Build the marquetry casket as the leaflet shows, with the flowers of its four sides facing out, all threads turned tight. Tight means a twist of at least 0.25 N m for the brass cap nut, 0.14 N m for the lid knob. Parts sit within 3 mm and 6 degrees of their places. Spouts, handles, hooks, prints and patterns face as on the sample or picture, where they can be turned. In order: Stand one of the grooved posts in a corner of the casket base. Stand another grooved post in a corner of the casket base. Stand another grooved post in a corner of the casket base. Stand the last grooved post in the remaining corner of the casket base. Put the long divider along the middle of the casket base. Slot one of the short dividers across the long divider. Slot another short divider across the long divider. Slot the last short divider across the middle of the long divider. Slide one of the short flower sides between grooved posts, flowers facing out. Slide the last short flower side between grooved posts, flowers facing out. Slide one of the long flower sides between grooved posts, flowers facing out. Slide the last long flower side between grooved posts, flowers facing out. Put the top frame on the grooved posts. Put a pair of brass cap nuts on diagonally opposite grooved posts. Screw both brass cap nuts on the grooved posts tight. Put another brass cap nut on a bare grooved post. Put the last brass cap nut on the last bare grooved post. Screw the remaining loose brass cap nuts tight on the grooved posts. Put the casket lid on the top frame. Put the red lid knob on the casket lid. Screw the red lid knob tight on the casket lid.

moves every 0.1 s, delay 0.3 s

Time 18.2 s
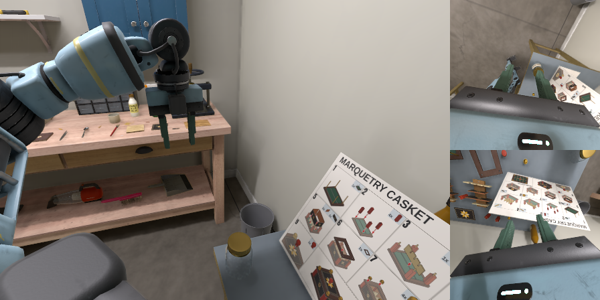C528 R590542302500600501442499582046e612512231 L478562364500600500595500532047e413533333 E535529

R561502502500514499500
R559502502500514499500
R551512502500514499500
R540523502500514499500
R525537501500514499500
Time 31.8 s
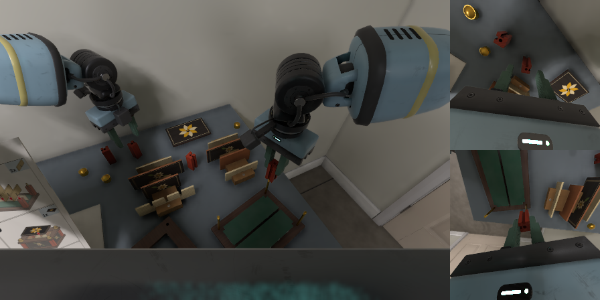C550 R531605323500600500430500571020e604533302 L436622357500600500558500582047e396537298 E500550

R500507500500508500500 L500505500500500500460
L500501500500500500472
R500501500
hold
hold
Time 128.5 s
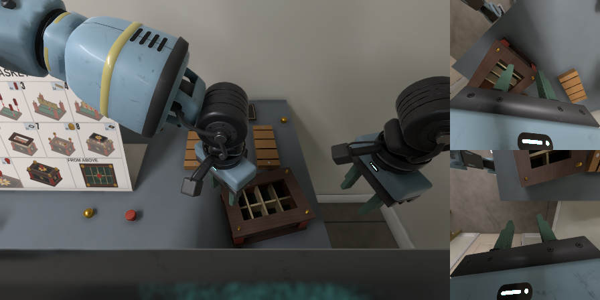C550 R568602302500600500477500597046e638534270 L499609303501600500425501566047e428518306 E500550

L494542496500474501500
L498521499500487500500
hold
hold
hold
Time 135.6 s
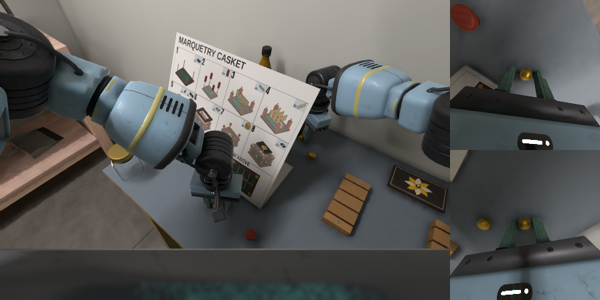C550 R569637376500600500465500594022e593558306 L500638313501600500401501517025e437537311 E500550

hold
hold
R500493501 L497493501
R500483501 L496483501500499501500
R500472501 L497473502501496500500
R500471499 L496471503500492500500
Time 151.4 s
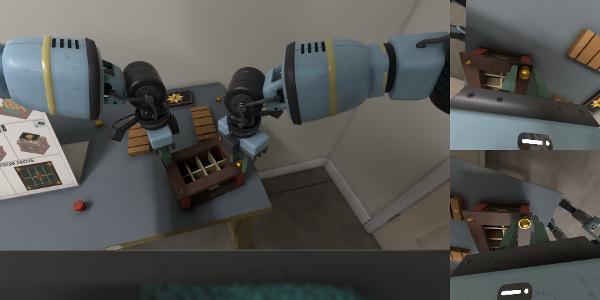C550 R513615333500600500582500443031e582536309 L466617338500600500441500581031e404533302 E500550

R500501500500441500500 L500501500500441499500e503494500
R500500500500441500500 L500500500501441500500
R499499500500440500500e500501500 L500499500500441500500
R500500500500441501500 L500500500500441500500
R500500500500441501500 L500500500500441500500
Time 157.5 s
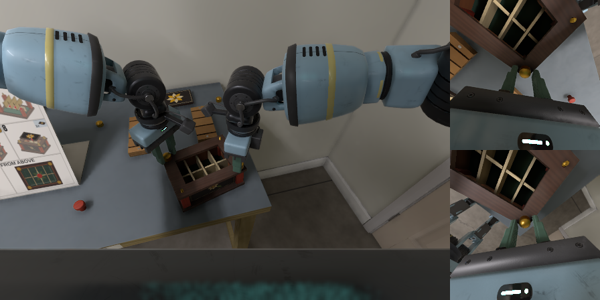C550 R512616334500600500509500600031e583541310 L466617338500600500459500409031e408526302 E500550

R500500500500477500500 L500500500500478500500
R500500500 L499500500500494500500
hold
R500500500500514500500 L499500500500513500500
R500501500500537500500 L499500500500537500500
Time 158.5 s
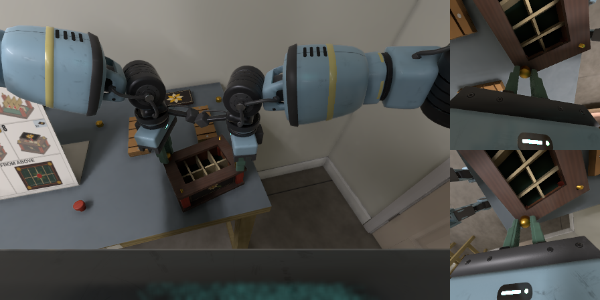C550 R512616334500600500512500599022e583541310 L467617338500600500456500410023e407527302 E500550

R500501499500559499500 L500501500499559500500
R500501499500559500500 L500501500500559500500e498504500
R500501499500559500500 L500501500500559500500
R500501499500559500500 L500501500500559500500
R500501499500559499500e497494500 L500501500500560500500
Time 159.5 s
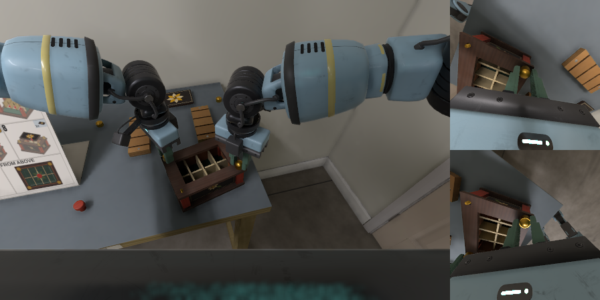C550 R513616333500600500573500432021e582536309 L466617338500600500453500588023e404533302 E500550

R500501500500523500500 L501501499499523500500
hold
hold
R500500500500500500510 L501501499500500500510
L501501499500500500509
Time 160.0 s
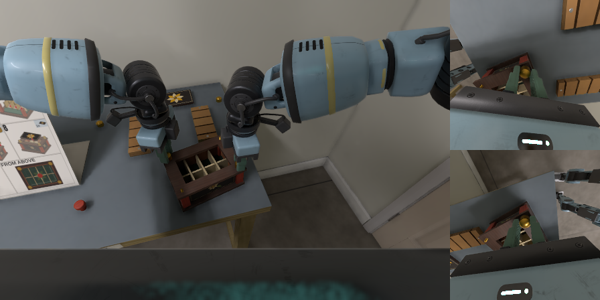C550 R512616334500600500517500401021e581534309 L466617339500600500516500599023e404534302 E500550

hold
hold
R500500500500495500500 L500499500500496500500
R500500500500475500500 L500500500500475500500
R500500500500453500500 L500500500500453499500e502496500
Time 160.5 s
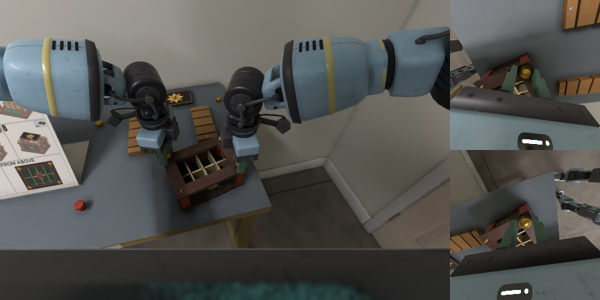C550 R512616334500600500517500401031e581534309 L467617338500600501516499599032e404534302 E500550

R500500501500443500500 L500500500500443499500
R500500500500442500500 L500500500500441500500
R500501500500441500500 L500500501500441500500e503494501
R500500500500441501500 L500500501501441500500
R500500500500441501500 L500500500500441500500
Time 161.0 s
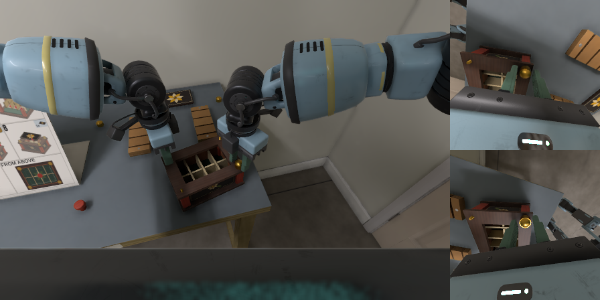C550 R512616334500600500582500443031e582537310 L466617339500600500441500581032e404533302 E500550

R500500500500441500500e500501500 L500499500500441500500
R499500500500441500500 L500500500500441500500
R499500500500440500500 L500500500501441500500e504492500
R500500500500441501500 L500500500501441500500
R500500500500441501500 L500500500500441500500
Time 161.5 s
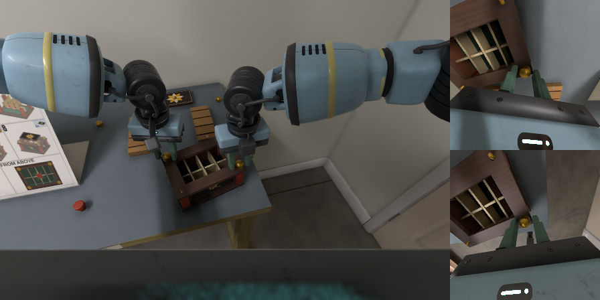C550 R512616334500600500588500547031e582538310 L466617339500600500401500484032e406530302 E500550

R501500500500441500500 L500500500500441500500e505493500
R500500500500441500500 L500500500500441500500
R500500500500441501500 L500499500500441499500
R500501500500445500488e501501500 L500501500500445500488
R500500500500465500500 L500500500500465500500
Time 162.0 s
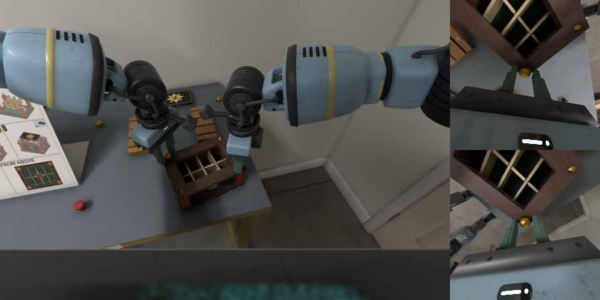C550 R512615334500600500498500600031e583541310 L467617339500600500469500405032e408526302 E500550

R500500500500487500500 L501500500500487500500
hold
R500500500500504500500 L500500500500504500500
R500500500500525500500 L500500500500525500500
R500500500500547500500 L500500500500547500500e497504500
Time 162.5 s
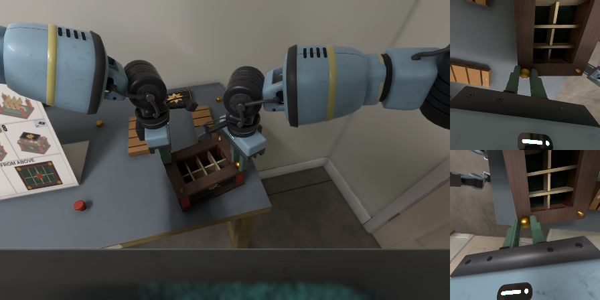C550 R512616334500600500447500585023e583541310 L467617339500600500522500402022e409524302 E500550

R500500500500557500500 L500500500500557500500
R500500500500558500500 L500500500500559500500
R500500500500559500500e498494500 L500500500500559500500
R500500500500559500500 L500500500500559500500
R500500500500559499500 L500501500500559500500e498505500
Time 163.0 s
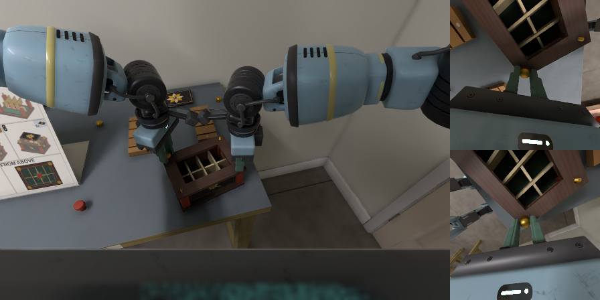C550 R512616334500600500523500597023e584541310 L467617338500600500446500416022e407527302 E500550

R500500500500559499500 L500501500499559501500
R500500500500559500500 L500501500499559501500
R500500500500559500500 L500501499500560500500
R500500500500560500500e498494500 L500501499500560500500e497504500
R500500500500560500500 L500501499499559500500
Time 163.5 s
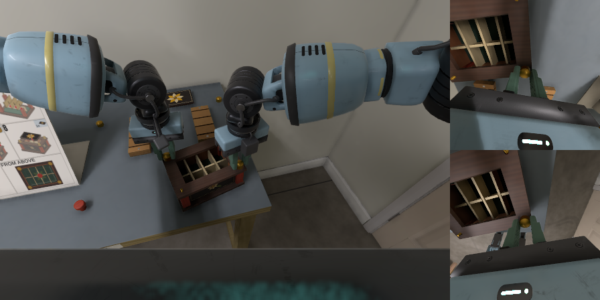C550 R512616334500600500597500524023e583539310 L466617339500600500400500509022e406531303 E500550

R500500500500559500500 L501501499499559500500
R500500500500559499500 L501501500499559500500
R500500500500559499500 L501501499499559500500e499503500
R500500500499555500500 L501501499499555500500
R500500500499535500500 L501501499499535500500
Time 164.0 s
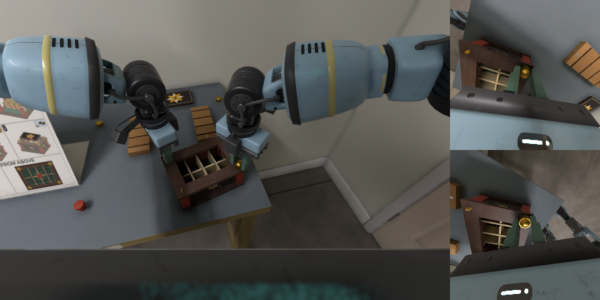C550 R512616334500600500565500424023e582536309 L466617339500600500463500593022e404534302 E500550

R499500500500513500500 L501501499500513499500
Re498496500
hold
hold
R500500500500500500510 L501501499499500500510
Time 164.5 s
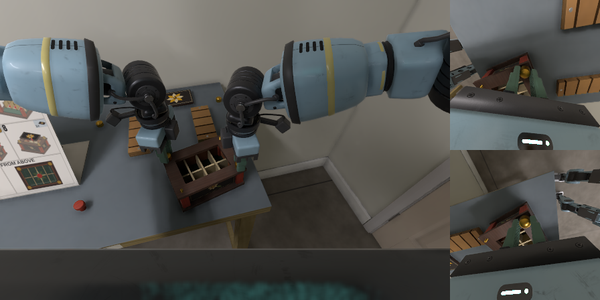C550 R512616334500600500517500402023e581534309 L466617339500600501516499599022e403534302 E500550

R499500500500500500509
hold
R500500500 L500499500500499500500
R501500500500495500500 L500499500500495500500
R501500500500475500500 L500500500500475500500
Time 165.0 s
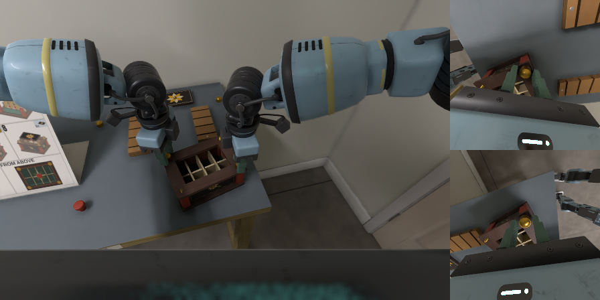C550 R512616333500600500517500401031e581534309 L467617338500600500516500599032e404535302 E500550

R500500500500454500500 L500500500500454500500e502495500
R500500500500443501500 L500500500501443500500
R500500500500441501500 L500500500501441500500
R500501500500441500500 L500500500500441500500e502495500
R500500500500441500500 L500500501500441500500
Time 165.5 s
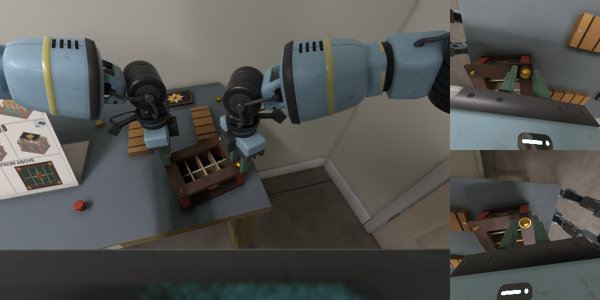C550 R512616334500600500568500427032e582536309 L466617338500600500460500592032e404533302 E500550

R500499500500441500500 L500500501501441500500
R500500500500441500500e501502500 L500500500501441500500e502494500
R499500500500441501500 L500499499500441500500
R500500500500441501500 L500500500500441500500
R500500500500441500500 L500500500500441500500e504492500
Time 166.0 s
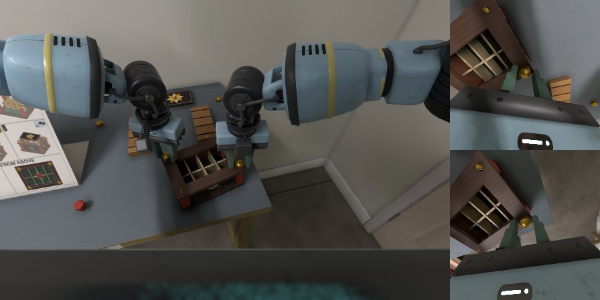C550 R512616333500600500596500527032e583539309 L467617338500600500400500506032e405531302 E500550

R500500500500441500500 L500500500501441500500
R500500500500441500500 L500499500501441500500
R500500500500441501500e501501500 L500500500500441500500
R500500500500440501500 L500499501500441499500
R500500500500445500488 L500500500500445499488e505491499
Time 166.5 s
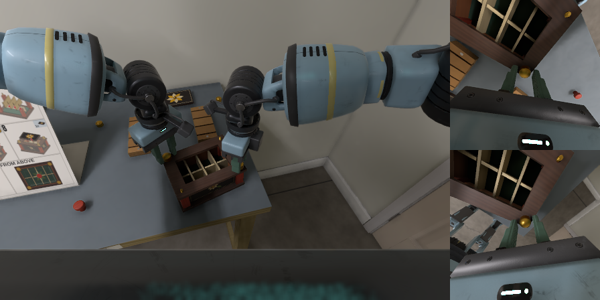C550 R512616333500600500520500598032e583541310 L466617338500600500449500414032e407527302 E500550

R500500500500465500500 L500500499500465500500
hold
L501500500500498500500
R500500500500504500500 L500500500500503500500
R500500500500521500500 L500500500500521500500
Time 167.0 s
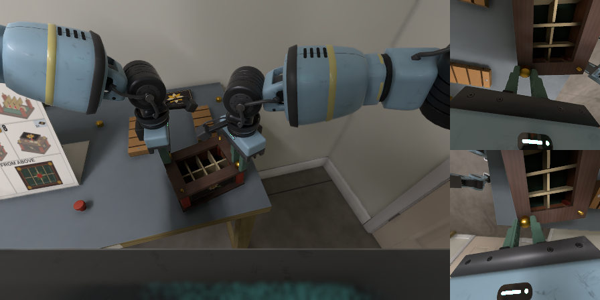C550 R512616334500600500447500585022e584541310 L466617338500600500522500402023e409524302 E500550

R500500500500540500500 L500500500500540500500
R500500500500550500500 L500500500500550500500
R500500500500551500500e498495500 L500500500500551500500
R500500500500551499500 L500500500500551500500
R500500499500551499500 L500500500500551500500
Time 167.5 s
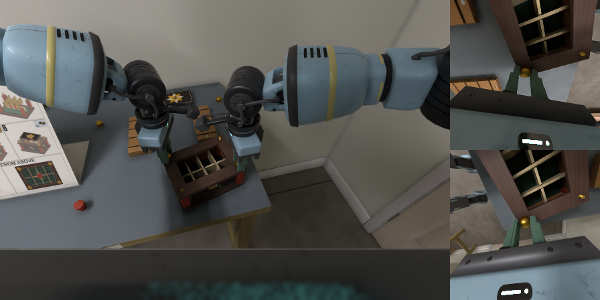C550 R512616334500600500494500600022e584541310 L466617339500600500473500404023e408526302 E500550

R500500499500551500500 L500500500500551500500e498504501
R500500500500551500500 L500500500500551501500
R500500500500552500500 L500500500500551501500
R500500500500552500500e498494499 L500500499499551500500
R500500500500551499500 L500500499499552500500
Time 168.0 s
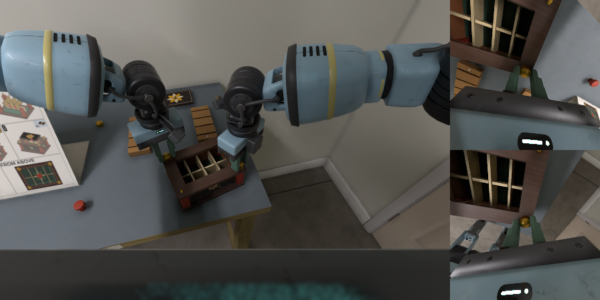C550 R512616333500600500578500563022e583539309 L466617338500600500406500466023e406529302 E500550

R500500500500547499500 L500501500500552500500
R500500499500530500500 L500501500500553500500e499503501
R500500499500511500500 L500502500500554500500
R500500500 L500502500500555500500
L500503500500555501500
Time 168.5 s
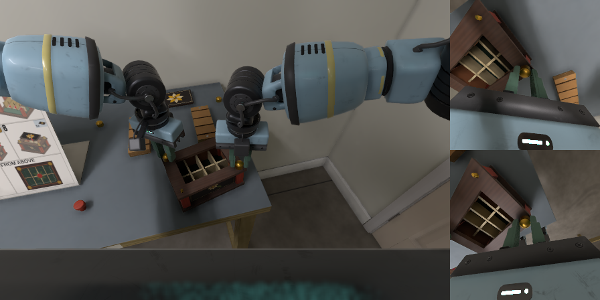C550 R512616334500600500599500485022e582538310 L467617338500600500419500558023e404532302 E500550

L500503500500555501500e500504500
R500500500500504500500 L500503500499551500500
R500501500500523500500 L500503500499533500500
R500501500500543500500
R499502500500553500500 L500503500500502500500
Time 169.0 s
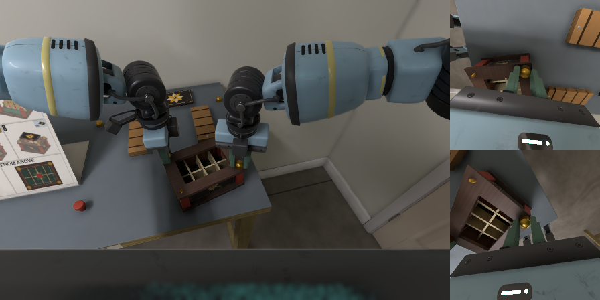C550 R512616334500600500598500482022e582538310 L467617339500600500505500600023e404534302 E500550

R499502500500555500500e497495500
R499502500499556500500
R499502500499552500500
R499502500500533500500
hold
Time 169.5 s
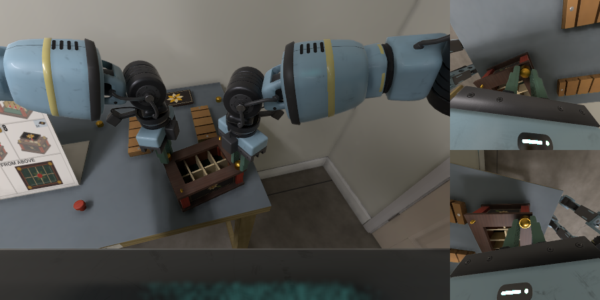C550 R512616334500600500545500411022e581536310 L466617339500600500516500599023e403535302 E500550

R499502501500502500500
hold
R499502501500500500509 L500503500500499500510
L500503500500499500509
hold
hold
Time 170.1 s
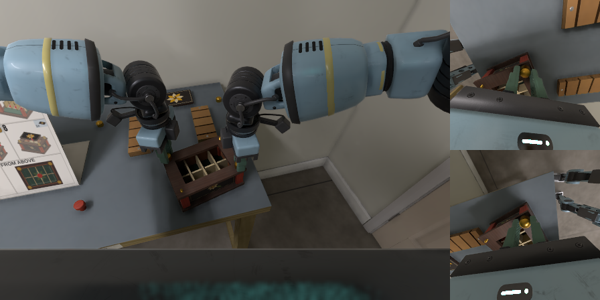C550 R512616334500600500517500402022e581535310 L466617339500600500516500599023e403535303 E500550

hold
hold
hold
R500500500
R500500500500496501500 L500500500500496500500
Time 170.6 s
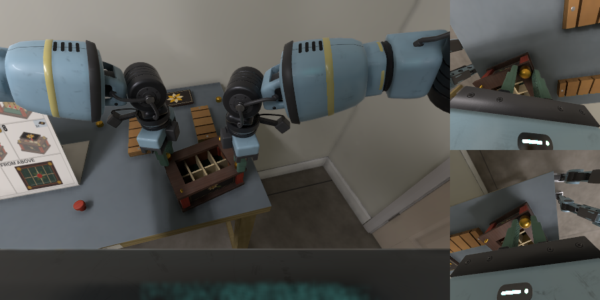C550 R512616334500600500517500402031e581535310 L467618338500600500516500599032e404535302 E500550

R500500500500476501500 L500500500500476500500
R500500500500454500500 L500500500500454500500e502495500
R500500500500443500500 L500500500500443500500
R500500500500441500500e501502500 L500500500500441500500
R501500500500441500500 L500500500501441500500
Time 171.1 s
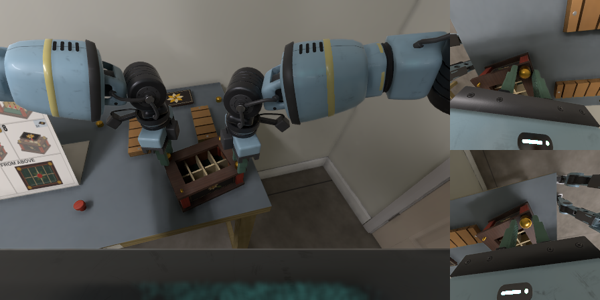C550 R512616334500600500541500409031e582536310 L467617339500600500491500600032e404534302 E500550

R500499500500441500500 L500499500501441500500e502493500
R500500500500441501500 L500500500500441500500
R500501500500440501500 L500500500500441500500
R500500500500440500500 L500499500501441500500
R499499500500441500500e500501500 L500499500501441500500e503492499
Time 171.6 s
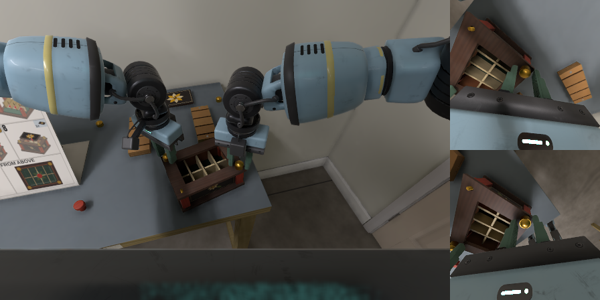C550 R512616333500600500600500494031e583538310 L467617338500600500408500538032e405531302 E500550

R500500500500441500500 L500500500500441500500
R500500500500441500500 L500500500500441500500
R500500500500441501500 L500500500500441499500e504492500
R500500500500441501500 L500499500501441499500
R500500500500441500500 L500499500500441500500
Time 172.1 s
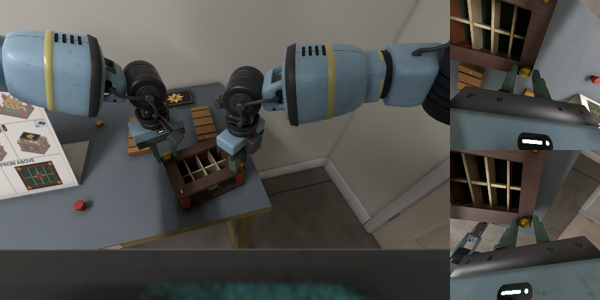C550 R512616334500600500550500587031e583540310 L467617338500600500424500435032e407528302 E500550

R500500500500445500488e500499500 L500500500500445500488
R500500500500465500500 L500500500500465500500
R500499500500487500500 L500500500500487500500
hold
L500500500500504500500
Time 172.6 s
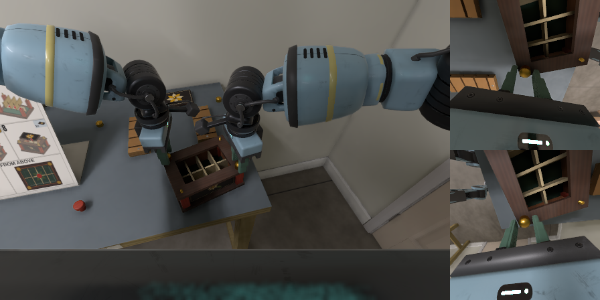C550 R512616333500600500452500587022e583541310 L466617338500600500517500401024e409524302 E500550

L500501500500524500500
L500502500499547500500
L500502500499557500500
L500503500500559500500e498507500
L500503500500560500500
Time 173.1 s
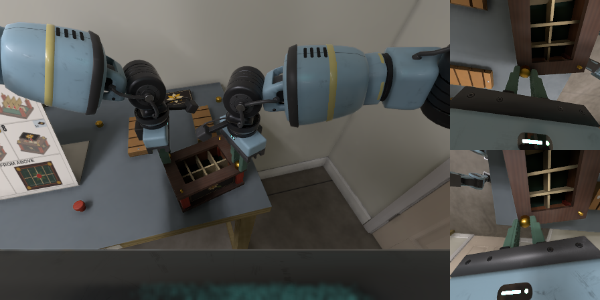C550 R512616333500600500447500585022e583541310 L466617338500600500498500400022e408526302 E500550

L500503500500560500500
L500503500500560500500
L500503500500560500500e498506501
L500503500500559500500
L500503500500559500500
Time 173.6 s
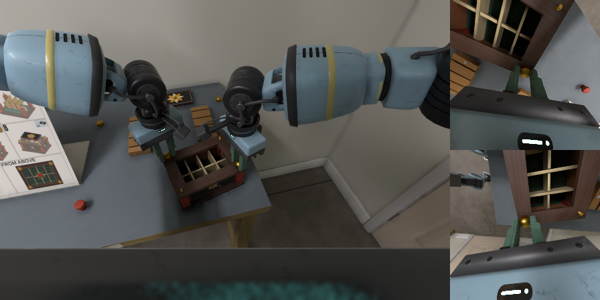C550 R512616334500600500448500585022e583541310 L466617339500600500410500456022e406530303 E500550

L500503500500560500500
L500503500500560500500e500505501
L500503500499559501500
L501503500499559501500
L501503500500560500500
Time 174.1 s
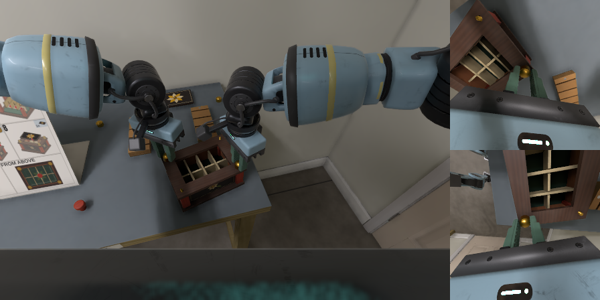C550 R512616334500600500448500585022e583541310 L466617339500600500420500560022e404533302 E500550

R500500501500504500500 L500503499500556499500e498504500
R500500500500524500500 L500502499500536500500
R500501500500546500500 L500502499
R500502500500557500500
R500502500500559500500 L500502499499501500500
